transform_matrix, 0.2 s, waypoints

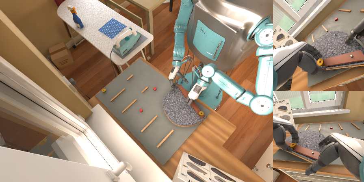R 363 60 56, -1 72 -70, 100 -3 -4, 67, tips 15 -12 123, 16 97 126, 6 44 75. L 370 174 67, 0 0 -100, -94 -33 0, 34, tips 15 -22 124, 24 -71 125, 7 -71 125. Base. Camera 795 418 1043, -17 -45 -88, -83 55 -12
right matrix: 0.049 0.999 -0.011 0.363 0.696 -0.026 0.718 0.060 0.717 -0.043 -0.696 0.056; gripper: 0.067; thumb: 0.015 -0.012 0.123; index: 0.016 0.097 0.126; middle: 0.006 0.044 0.075
left matrix: 0.328 -0.945 0.001 0.370 -0.945 -0.328 -0.001 0.174 0.002 0.000 -1.000 0.067; gripper: 0.034; thumb: 0.015 -0.022 0.124; index: 0.024 -0.071 0.125; middle: 0.007 -0.071 0.125
base: 0.000 0.000 0.000

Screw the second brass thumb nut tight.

right matrix: 0.064 0.998 -0.029 0.361 0.698 -0.024 0.716 0.060 0.714 -0.066 -0.697 0.049; gripper: 0.064; index: 0.013 0.093 0.126; middle: 0.006 0.043 0.075
left matrix: 0.319 -0.948 -0.002 0.371 -0.948 -0.319 -0.001 0.173 0.000 0.002 -1.000 0.067; gripper: 0.025; thumb: 0.015 -0.029 0.124; index: 0.023 -0.068 0.125; middle: 0.007 -0.067 0.125
